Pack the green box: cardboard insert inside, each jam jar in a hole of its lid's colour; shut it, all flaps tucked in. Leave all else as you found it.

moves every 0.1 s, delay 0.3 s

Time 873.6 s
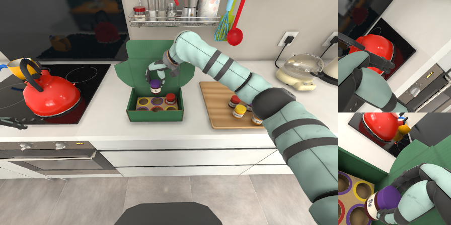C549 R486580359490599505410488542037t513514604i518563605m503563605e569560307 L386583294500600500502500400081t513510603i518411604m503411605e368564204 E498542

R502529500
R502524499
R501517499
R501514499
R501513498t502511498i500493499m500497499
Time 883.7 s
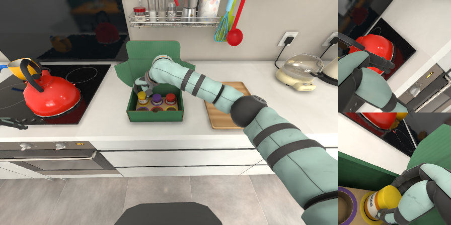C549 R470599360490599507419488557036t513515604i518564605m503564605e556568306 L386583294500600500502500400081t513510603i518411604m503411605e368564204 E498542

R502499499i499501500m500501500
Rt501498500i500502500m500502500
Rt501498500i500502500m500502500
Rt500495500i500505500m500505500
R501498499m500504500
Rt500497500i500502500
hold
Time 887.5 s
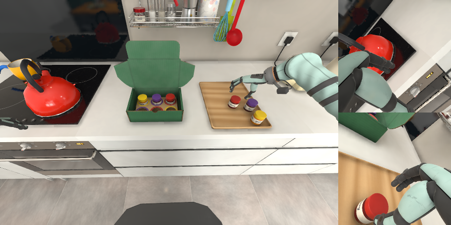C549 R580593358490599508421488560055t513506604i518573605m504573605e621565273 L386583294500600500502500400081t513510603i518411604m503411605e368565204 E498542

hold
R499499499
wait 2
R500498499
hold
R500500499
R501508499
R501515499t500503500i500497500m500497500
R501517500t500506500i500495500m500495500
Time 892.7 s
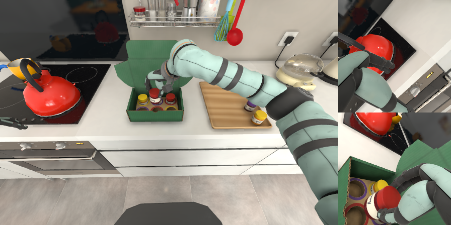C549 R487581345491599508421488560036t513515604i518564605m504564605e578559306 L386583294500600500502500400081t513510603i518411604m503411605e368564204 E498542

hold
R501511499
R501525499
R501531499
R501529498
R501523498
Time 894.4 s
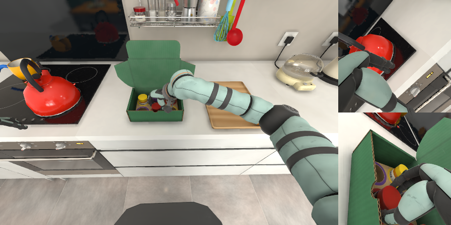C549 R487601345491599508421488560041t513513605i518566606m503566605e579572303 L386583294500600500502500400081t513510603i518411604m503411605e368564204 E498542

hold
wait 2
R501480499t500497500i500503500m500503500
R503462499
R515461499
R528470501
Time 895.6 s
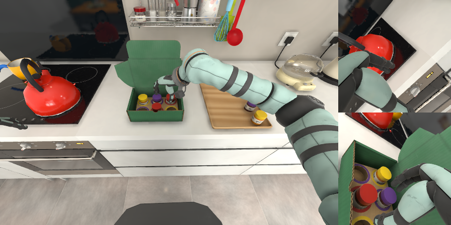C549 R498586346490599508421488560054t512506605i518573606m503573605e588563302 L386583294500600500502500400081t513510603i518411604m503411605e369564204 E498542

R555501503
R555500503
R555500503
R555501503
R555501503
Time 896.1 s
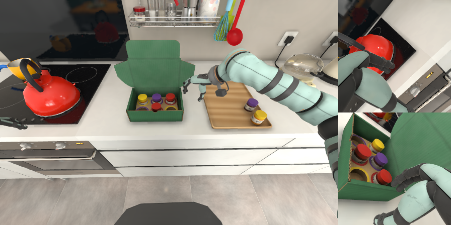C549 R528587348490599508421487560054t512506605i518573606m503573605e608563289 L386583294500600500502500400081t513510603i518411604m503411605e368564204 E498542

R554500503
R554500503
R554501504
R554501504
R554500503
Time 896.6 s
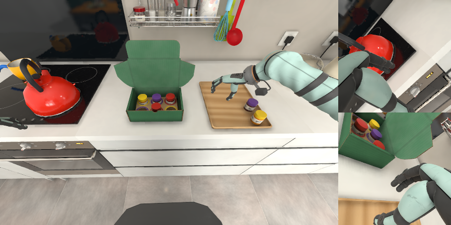C549 R558587350490599508421487560054t512506605i518573606m503573605e621560275 L386583294500600500502500400081t513510603i518411604m503411605e368564204 E498542

R553500503
R546503502
R535506501
R519508501
R506509500
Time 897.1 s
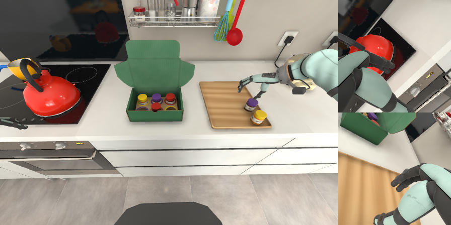C549 R587588352490599508421487560054t512506605i518573606m503573605e626559267 L386583294500600500502500400081t513510603i518411604m503411605e368564204 E498542

R500506499
hold
R500499499
hold
R500500499
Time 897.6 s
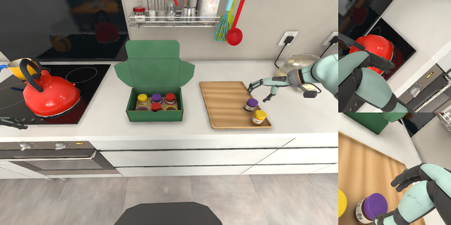C549 R597593353490599508421488560054t512506605i518573606m503573605e626561266 L386583294500600500502500400081t513510603i518411604m503411605e368564204 E498542

R500507499
R500515499t500502500i500498500m500497500
R500518499t500504500i500493500m500495500
R500517499t500504500i500494500m500495500
R500509499t500504500i500496500m500495500
Rt500504500i500496500m500495500
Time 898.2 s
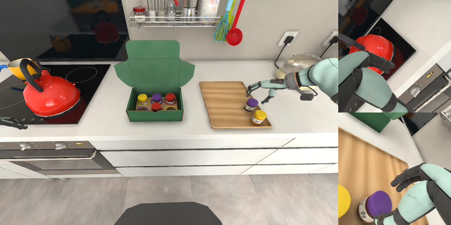C549 R597597353491599508421488560054t512506605i518573606m503573605e626563266 L386583294500600500502500400081t513510603i518411604m503411605e368564204 E498542

Rt500504500
Rt500504500
Rt501510499i500493499m500497499
Rt502523495i499484497m500492498
hold
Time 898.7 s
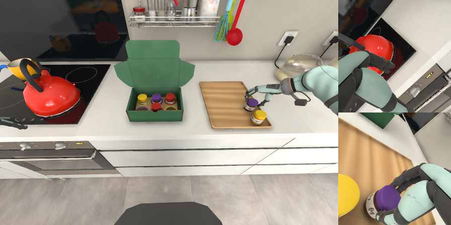C549 R597602353490599508421488560041t513512605i518565606m503565605e626565265 L386583294500600500502500400081t513510603i518411604m503411605e368564204 E498542

Rt501520495m500492498
Rt501514497i500489498m501494499
Rt500510498i500491498m501495499
Rt500508499i500493499m501496500
R499499498t500507499i499495499m500497499
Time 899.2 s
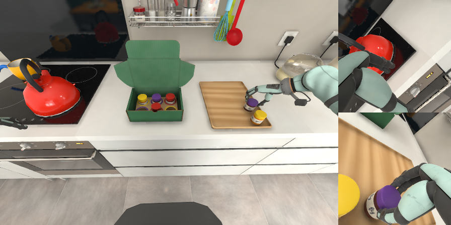C549 R597602353491599507421488560036t513515604i518564606m503563605e626565265 L386583294500600500502500400081t513510603i518411604m503411605e368564204 E498542

Rt500506500i499496500m500498500
Rt500505500i499497500
Rt501505500m500499500
Rt501504500
R500489499t501508499i500495499m500497499
R500471499t501513498i500491498m500495499
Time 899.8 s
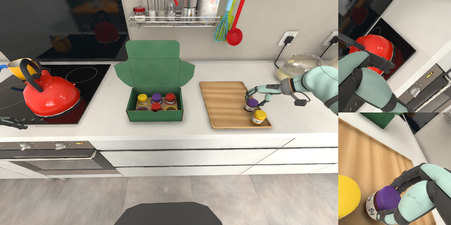C549 R597602353491599508421488560038t512513605i518564606m503563606e626565265 L386583294500600500502500400081t513510603i518411604m503411605e368564204 E498542

R499458499t501518497i500489498m500494499
R497454499i500489498
R487460498t501519496m500494498
R470471497i499488498
R458483496
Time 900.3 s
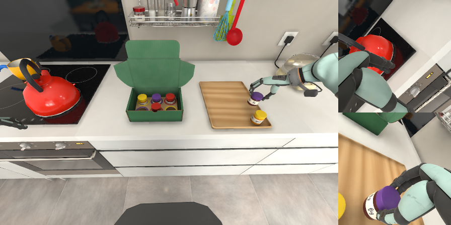C549 R597589353491599508421488560036t513513605i518563605m503562606e626561266 L386583294500600500502500400081t513510603i518411604m503411605e368564204 E498542

R451493495
R448498495
R447499495
R447499495
R448499495
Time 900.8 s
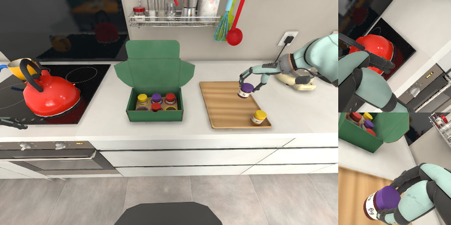C549 R577579351491599507421489560036t513514605i518563606m503562605e625555269 L386583294500600500502500400081t513510603i518411604m503411605e368564204 E498542

R448499495
R448499495
R448499495
R448499495
R448498495
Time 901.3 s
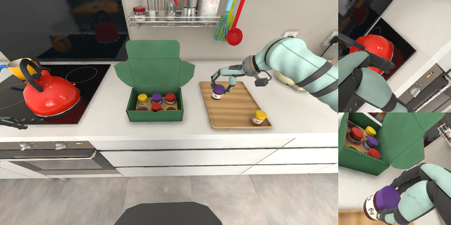C549 R548580349491599507421488560036t513514605i518563606m503562605e618557279 L386583294500600500502500400081t513510603i518411604m503411605e368564204 E498542

R449498495
R449499495
R449499494
R449499494
R449499495
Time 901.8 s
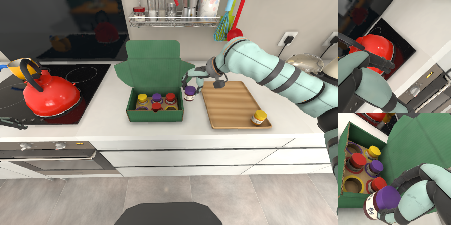C549 R519580347491599507421488560036t513514605i518563606m503562605e604558293 L386583294500600500502500400081t513510603i518411604m503411605e368564204 E498542

R449499495
R448499495
R452499495
R459499496
R469498497
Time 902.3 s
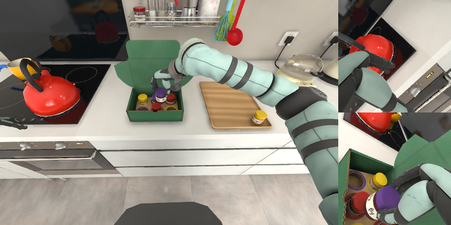C549 R490580345491599507421488560036t513514605i518563606m503562605e583557304 L386583294500600500502500400081t513510603i518411604m503411605e368564204 E498542

R479498497
R489498498
R497498499
hold
hold
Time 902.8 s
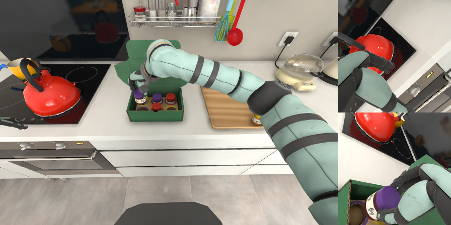C549 R471581344491599508421488560036t513514605i518563606m503562605e565556308 L386583294500600500502500400081t513510603i518411604m503411605e369564204 E498542

hold
hold
hold
R502498499
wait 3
R501512499
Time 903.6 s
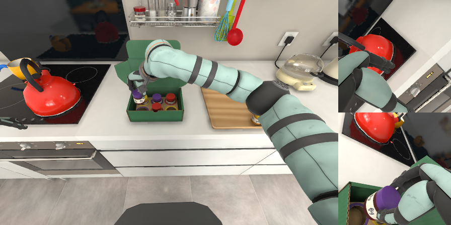C549 R471581344491599508421488560036t513514605i518563606m503562605e564556308 L386583294500600500502500400081t513510603i518411604m503411605e368564204 E498542

R501525499
R501530499t500518496i499488497m501494498
R501529499
R502523499
R501517499
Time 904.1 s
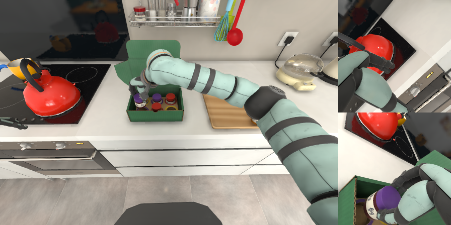C549 R471588344491599508421488560036t513514605i518563606m503562605e564560308 L386583294500600500502500400081t513510603i518411604m503411605e368564204 E498542

R501514499
R501512499t501514498i500491498m501496499
R501507499t500505500i500497500m500499500
Rt500499500i500501500m500501500
Rt500499500m500501500
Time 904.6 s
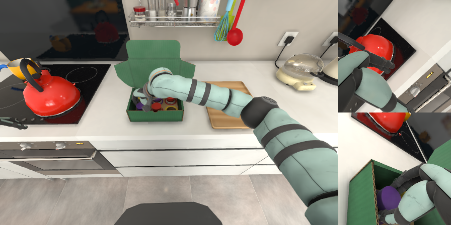C549 R471601344491599508421488560036t512513604i518562605m503562605e564568306 L386583294500600500502500400081t513510603i518411604m503411605e368564204 E498542

Rt500498500i500501500m500501500
Rt500498500i500502500m500502500
Rt501495500i500506500m500506500
Rt501496500m500506500
Rt501498500
Rt501500500i500501500
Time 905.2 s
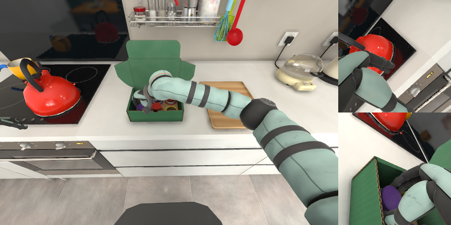C549 R471602344491599508421488560042t511511605i518566606m503565605e564569306 L386583294500600500502500400081t513510603i518411604m503411605e368564204 E498542

hold
hold
R501480499t500497500i500503500m500503500
R503463498
R513462497t500498500
R524469497
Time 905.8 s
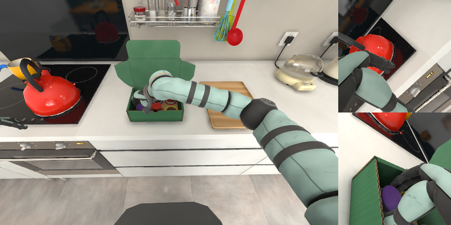C549 R471598344491599508421488560051t513508605i518571606m503571605e564567306 L386583294500600500502500400081t513510603i518411604m503411605e368564204 E498542

R538482497
R549494496
R553499495
R553501495e544506483
R553501495
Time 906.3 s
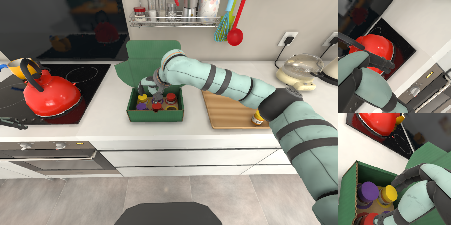C549 R483586343490599508421487560055t512506605i518573605m503573605e574560307 L386583294500600500502500400081t513510603i518411604m503411605e369564204 E498542

R553501495
R553501495
R553501495
R553501496
R553501496
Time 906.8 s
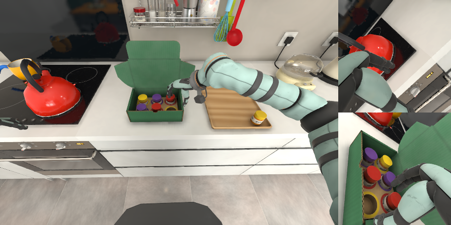C549 R511587341490599508421487560055t512506605i518573605m503573605e598562297 L386584294500600500502500400081t513510603i518411604m503411605e368565204 E498542

R553501495
R553500495
R553500495
R552501496
R552501496
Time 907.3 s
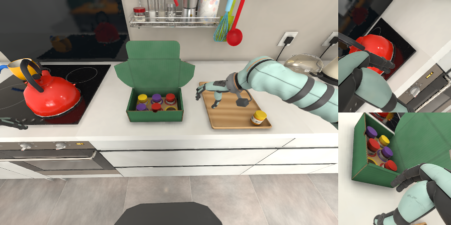C549 R543588339490599508421487560055t512506605i518573605m503573605e621558275 L386583294500600500502500400081t513510603i518411604m503411605e368565204 E498542

R552500496
R552500495
R552500495
R552500495
R550501496
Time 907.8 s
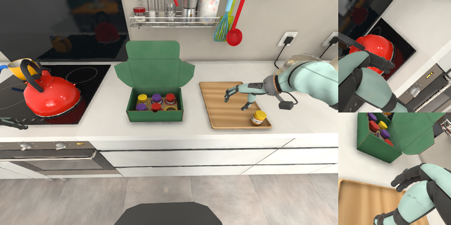C549 R568588337490599508421487560055t512506605i518573605m503573605e629553260 L386583294500600500502500400081t513510603i518411604m503411605e368565204 E498542

R543503496
R534506497
R519509497
R505510498
R500506499
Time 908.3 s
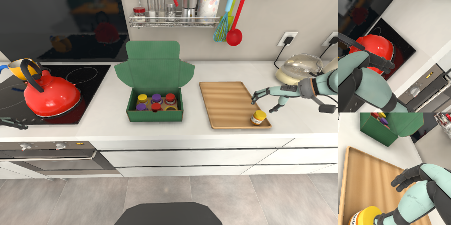C549 R596591335490599508421487560055t512506605i518573605m503573605e633547248 L386583294500600500502500400081t513510603i518411604m503411605e368565204 E498542

hold
hold
hold
hold
hold
R499498499
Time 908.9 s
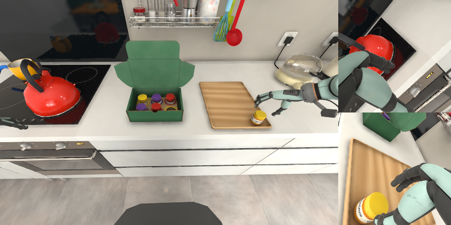C549 R598594334490599507421488560055t512506605i518573605m503573605e633549248 L386583294500600500502500400081t513510603i518411604m503411605e368564204 E498542

hold
R499499499
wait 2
R500507499
R500516499t500503500i500498500m500497500
R500519499t500505500i500492500m500495500
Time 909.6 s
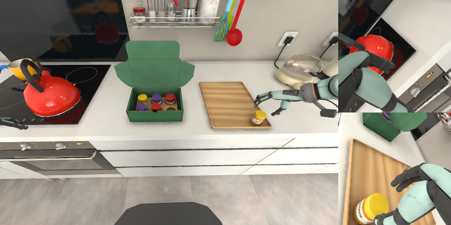C549 R597594334490599507421488560055t512506605i518573605m503573605e633549248 L386583294500600500502500400081t513510603i518411604m503411605e368565204 E498542

R500516499i500496500m500495500
R500509499t500504500i500495500m500495500
Rt500504500i500496500m500495500
Rt500504500
Rt500501500i500499500m500499500
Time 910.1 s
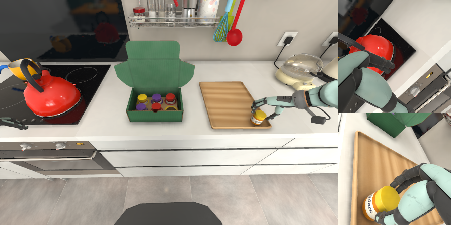C549 R597602335490599507421488560046t513510605i518568606m503568605e633553248 L386583294500600500502500400081t513510603i518411604m503411605e368564204 E498542

Rt501516497i499489498m500495499
Rt503531491i499480495m501490497
Ri499480495
Rt502525494i500482496m500490498
R500495498t501518496i500486497m500493498
R500479498t501518496
R499462499t502518496
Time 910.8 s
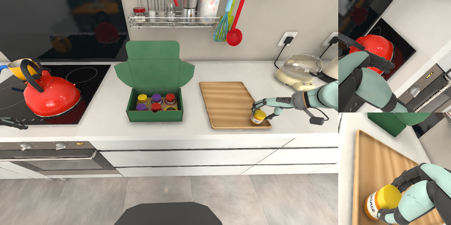C549 R597603334490599507421488560036t513515604i518564605m504563605e633554248 L386583294500600500502500400081t513510603i518411604m503411605e368564204 E498542

R497455499i499487498m500494499
R493456500
R478466502
R461478503500501500500t501517496i499487497
R451489505500502500500t501517497
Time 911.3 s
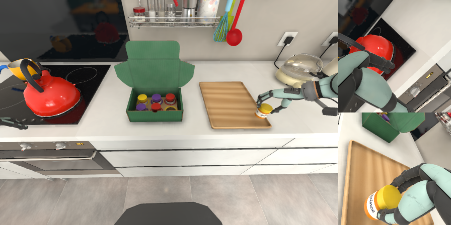C549 R597590334491599508421488560036t513514604i519563605m503563605e633547248 L386583294500600500502500400081t513510603i518411604m503411605e368564204 E498542

R447496506500503501500
R447499505
R446499505501502500500
R446499505501502500500
R446499505500502501500i499489498m501495499
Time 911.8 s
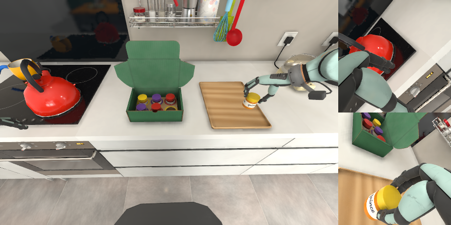C549 R576580337491599507423489562036t512514604i518563605m503562605e631547256 L386583294500600500502500400081t513510603i518411604m503411605e368564204 E498542

R446500505500502501500
R447500505501502501500
R447500505501502500500
R447499505500503500500
R446499505500503501500
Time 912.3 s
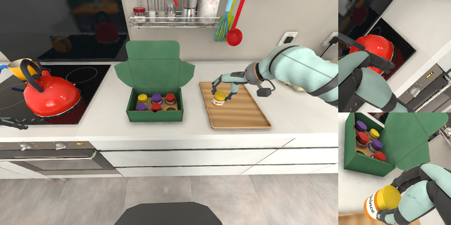C549 R546580341491599508425489565036t512514605i518563605m503562605e622554275 L386583294500600500502500400081t513510603i518411604m503411605e368564204 E498542

R448500505
R454500504501502500500
R462500503
R473500502500501501500
R483499501500501501500
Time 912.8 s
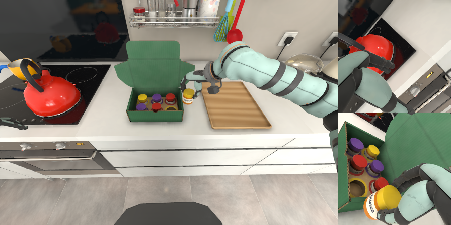C549 R515581344492599508428488569036t512514605i518563606m504562606e599556297 L386584294500600500502500400081t513510603i518411604m503411605e368564204 E498542

R492499500
hold
hold
hold
hold
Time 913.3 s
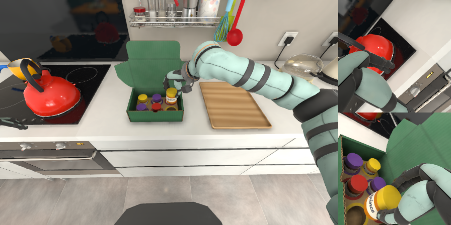C549 R503581346492599509430488570036t512514605i518563606m504562606e592556301 L386584294500600500502500400081t513510603i518411604m503411605e368565204 E498542

hold
R502498499
hold
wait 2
R501512499
R501526499
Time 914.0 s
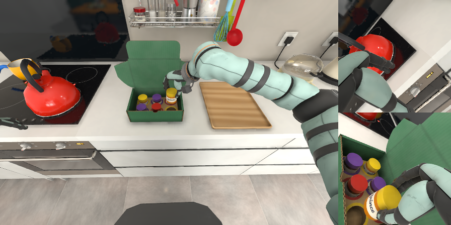C549 R503581346492599509430488570036t512514605i518563606m504562606e592556301 L386584294500600500502500400081t513510603i518411604m503411605e368565204 E498542

R501530499t503518497m500495498
R501529499
R501524499
R501518499
R501514498
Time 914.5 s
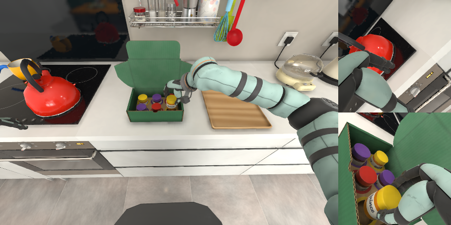C549 R503592346492599509430488570036t513514605i518563606m503562605e592562300 L386584294500600500502500400081t513510603i518411604m503411605e368565204 E498542

R501512498t500513498i500491498m500496499
R501507499t500505500i500497500m500499500
Rt500499500i500501500m500501500
R501499499t500499500i500501500m500501500
Rt500498500i500502500m500502500
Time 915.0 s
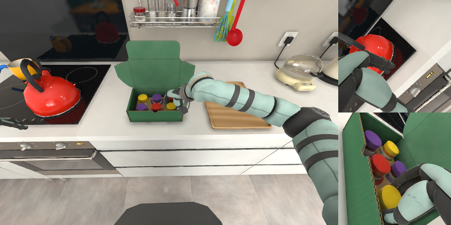C549 R503602346492599509430488570037t514513605i518563606m503562605e592569298 L386584294500600500502500400081t513510603i518411604m503411605e368565204 E498542

Rt500498500i500502500m500503500
Rt500495500i500506500m500506500
Rt500497500
Rt499498500i500503500
hold
Rt499500500
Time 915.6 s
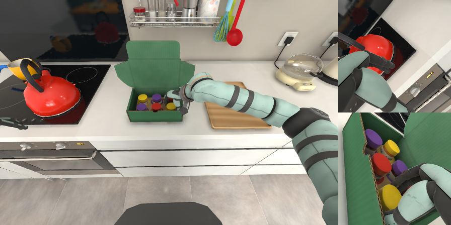C549 R503602346492599509430488570047t514509605i518569606m503568605e592570298 L386584294500600500502500400081t513510603i518411604m503411605e368565204 E498542

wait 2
R501479499 L517489512504500500500t500498501i500502501m500503500
R501463499 L530482523507500500500t500492501i500508501m500508500
R501473499 L522486516t500489501i500511501m500512500e495498523
L508494505t500487500i500512500m500512500e500522519
L501497500501500500500t500489500i500511500m500512500e503532516
Lt500492500i500506500e504531515
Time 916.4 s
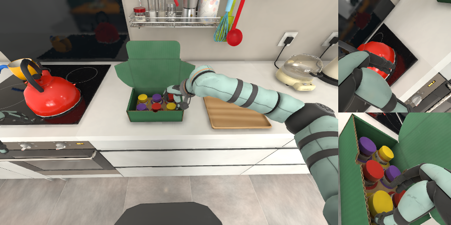C549 R503595346492599509430488570050t513508605i518570606m503570605e592565300 L392580299500600505503505400081t513507604i518414605m503414605e367561209 E498542

R502496499t500497500i500503500m500504500 L503497500t500487500i500508500m500506500e504527517
R509486501502502501500t500495500i500505500m500506500 L516490511503500500500t500495500i500502500e500509525
R518476503505504503500 L530481523507500500500t500492499i500505499m500503499e495486531
R530479506508507506500 L537477528508500501500t502477494i500516497m500510498e493472534
R539487509511510508500 L538477529508500501500t500502500i500501500m500501500
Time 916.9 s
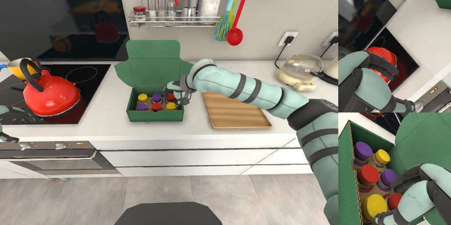C549 R504592346492599509430488570051t513507605i518571606m503571605e592563300 L394578301500600506502506400048t513490605i518430606m504430605e368574218 E498542

R542491510513511508500 L538477530509501500500
R542493510513512508500 L538477530509501499500e502464537
R538495512513512508500 L536477529509500499500e506473541
R534498513513511508500 L535477529510500500500e511490548
R530501515512511508500 L536477530510501499500e517503554
